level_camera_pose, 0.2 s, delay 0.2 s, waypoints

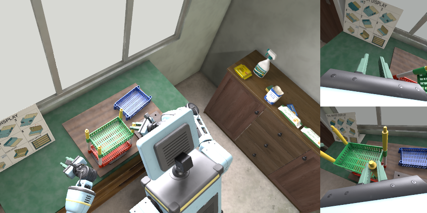R 81 1434 738, -75 59 31, 37 -1 93, 18. L -272 1491 519, -67 57 47, 58 1 81, 30. Base. Camera 2545, 14 84 52, 99 -16 0
R520859435425559531537499593018 L432873380433557547558501581030 B500500500

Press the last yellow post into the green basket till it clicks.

R520864435425560530537500593000 L432873380433558547558500581030
